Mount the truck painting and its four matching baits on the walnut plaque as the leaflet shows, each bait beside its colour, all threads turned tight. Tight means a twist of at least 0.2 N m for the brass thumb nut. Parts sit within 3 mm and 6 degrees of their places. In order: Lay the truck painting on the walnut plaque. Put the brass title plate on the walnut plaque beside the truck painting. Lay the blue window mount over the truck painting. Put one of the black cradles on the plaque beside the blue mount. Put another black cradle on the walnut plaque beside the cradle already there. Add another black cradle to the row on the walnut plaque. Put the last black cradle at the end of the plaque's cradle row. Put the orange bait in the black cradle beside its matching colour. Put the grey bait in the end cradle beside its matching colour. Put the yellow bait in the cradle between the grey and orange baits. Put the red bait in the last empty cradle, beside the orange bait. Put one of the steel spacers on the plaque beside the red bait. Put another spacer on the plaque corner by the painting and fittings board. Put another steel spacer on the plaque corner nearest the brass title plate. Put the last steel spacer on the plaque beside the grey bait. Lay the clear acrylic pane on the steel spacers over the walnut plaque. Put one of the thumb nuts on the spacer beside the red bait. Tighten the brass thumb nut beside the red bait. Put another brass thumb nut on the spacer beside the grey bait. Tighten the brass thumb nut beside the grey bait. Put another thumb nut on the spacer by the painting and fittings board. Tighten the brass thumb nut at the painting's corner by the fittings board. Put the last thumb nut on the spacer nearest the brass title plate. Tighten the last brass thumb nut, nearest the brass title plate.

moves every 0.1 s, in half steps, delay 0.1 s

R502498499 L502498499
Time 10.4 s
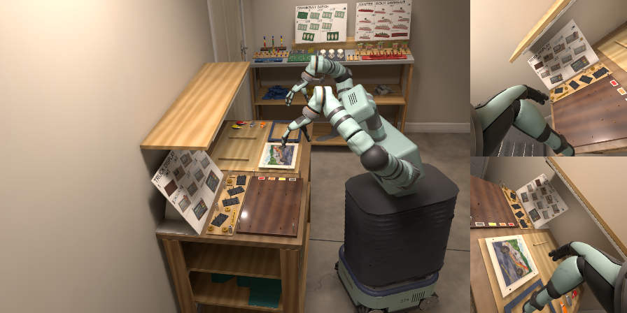C532 R552708691500600500402500480081t513490603i518589604m503590605e619699745 L536698580500600500598500519081t513510603i518411604m503410605e597691532

B501501495
B504503483
B508506468
L501498498 B511509454
B514511443
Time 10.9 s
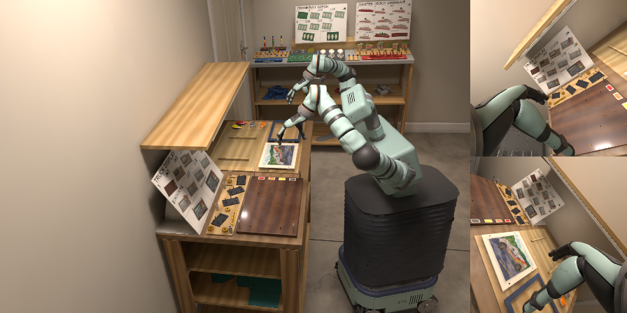C532 R556708698500600500401500490081t513490603i518589604m503590605e627699745 L529698589500600500599500510081t513510603i518411604m503410605e585691535

B516512436
R504496499 B516512433
B515512435
B514511441
R504496499 B512509451
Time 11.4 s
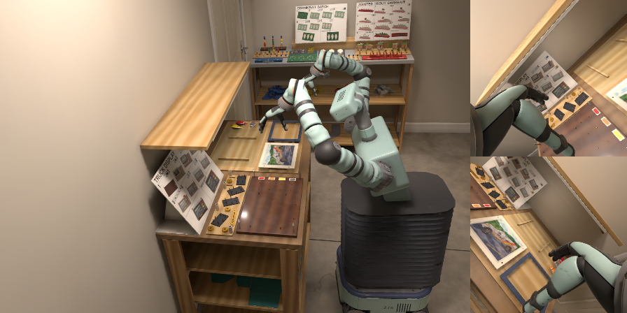C532 R567708714500600500401500514081t513490603i518589604m503590605e648699743 L515698615500600500599500486081t513510603i518411604m503410605e556691550

B508506465
B504503482
hold
hold
hold
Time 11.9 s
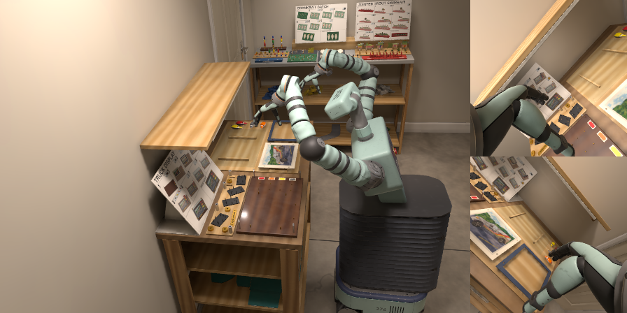C532 R571708719500600500402500521081t513490603i518589604m503590605e653699742 L512697623500600500598500479081t513510603i518411604m503410605e549691555

hold
hold
Lm500501500
Li498500500m500513500
Li497500500m500540488
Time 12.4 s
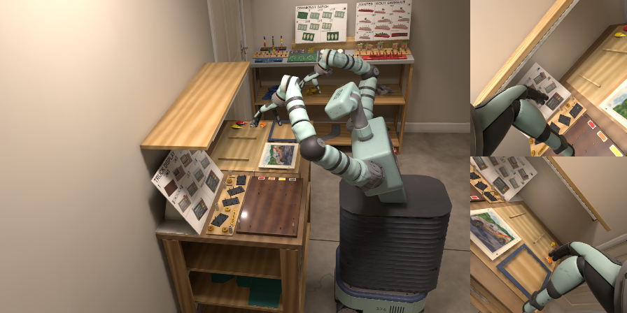C532 R571708719500600500402500521081t513490603i518589604m503590605e653699742 L512698623500600500598500479081t513510603i517411604m503414605e549691555

Li496500500m501547471
Li497500500m502536460
Li498500500m502516468
hold
hold
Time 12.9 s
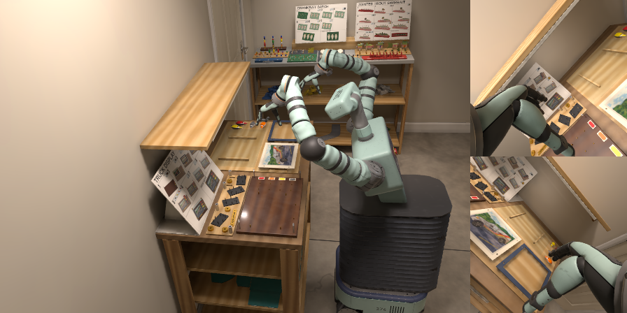C532 R571708719500600500402500521081t513490603i518589604m503590605e653699742 L512698623500600500598500479061t513511603i513411604m505463564e549691555

hold
Rm500499500
Ri498500500m500487500
Ri497500500m500460488
Ri496500500m501453471
Ri497500500m502464460
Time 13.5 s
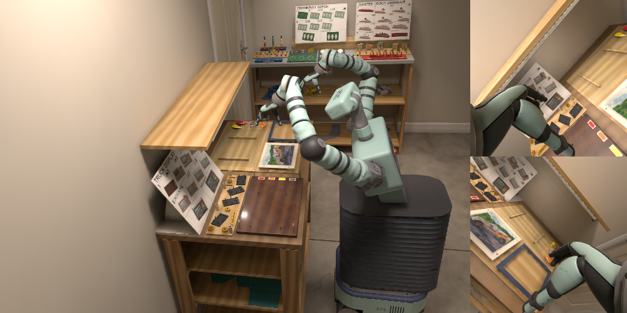C532 R571708719500600500402500521069t513490603i515589604m503553594e653699742 L512698623500600500598500479061t513510603i513411604m505463562e549691555

Rm502484468
Ri499500500
hold
hold
R493510494 L504512501
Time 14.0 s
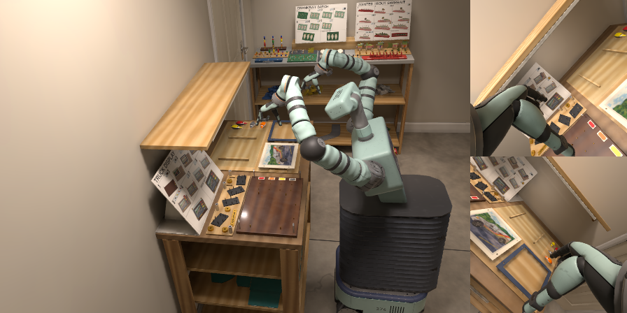C532 R571708719500600500402500521061t513490603i513589604m505537563e653699742 L512698623500600500598500479061t513510603i513411604m505463562e549691555

R482524489 L506532508
R469538485 L507550512
R459548482 L510562517
R452560478 L511572520
R447566475 L510580522
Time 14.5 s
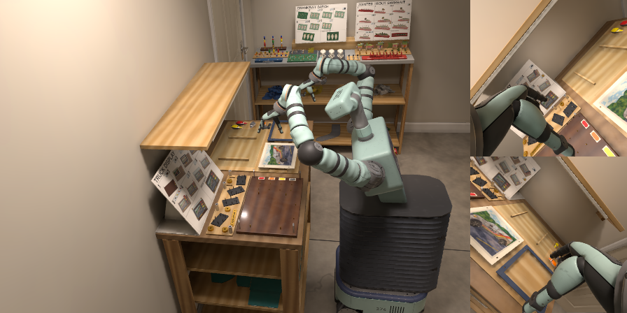C532 R561720715501600500402501521061t513489603i513589604m505537562e647698743 L514713628500600500598500479061t513510603i513411604m505463562e545696553

R445568474501500504500 L512584522
R445570474 L512586522
R447570475e443482488 L512584524502502501500e472540511
R447570475e434486490 L512582524e471542515
R448566477e432490489 L510578522500500500500e475538516
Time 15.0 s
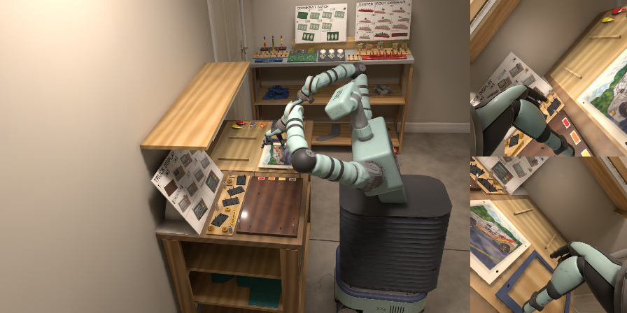C532 R545741708500600501402500521061t513489603i513589604m505537562e633692740 L517738635499600500598501479061t513511603i513411604m505463562e539705555

R454560479e434498492 L510574517
R462554481e438508497 L510566515
R468548482e444514501 L509556513
R477540487e454514501 L506546510
R484534491e463514504 L505538505501500502500
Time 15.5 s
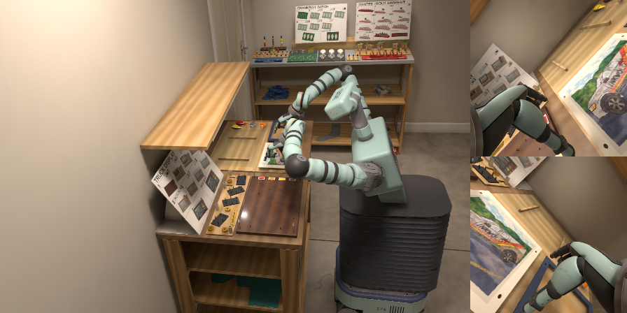C532 R534756704500600501402500521061t513489603i513589604m505537562e618694739 L518756639499600500598500479061t513511603i513411604m505463562e534713559

R491528493e472512504 L505528504
R497520497499500502500e481510503 L504520501
R501508498e489506501 L502510499
Re494504500
hold
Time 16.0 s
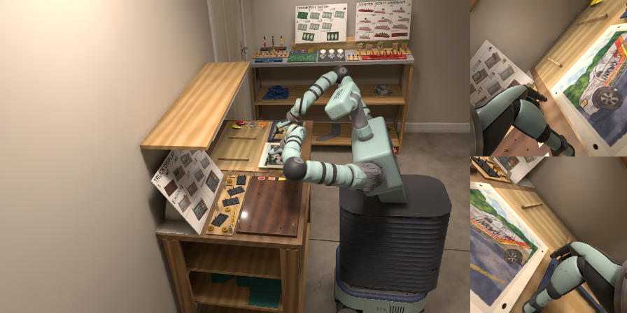C532 R532761703499600500402499521061t513489603i513589604m505537562e615696740 L519761640499600500598502479061t513511603i513411604m505463562e533715560

hold
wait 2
R502494499 L502494499
hold
R502494499
hold
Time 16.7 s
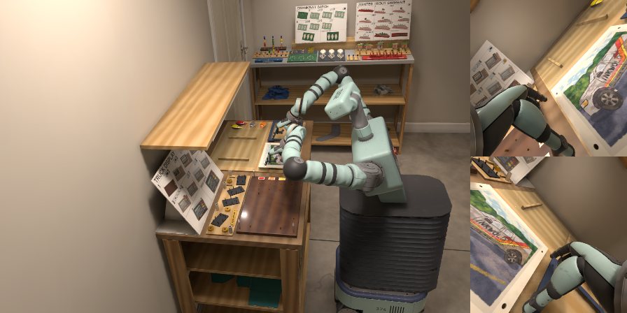C532 R533761703499600500402499521061t513489603i513589604m505537562e615696740 L519761640499600500598502479061t513511603i513411604m505463562e533715560

hold
R502512501500502500500 L501512502
R501528502 L501526504500502500500
R499532502e482512503 L499530504
R501526498e481518507 L501528504
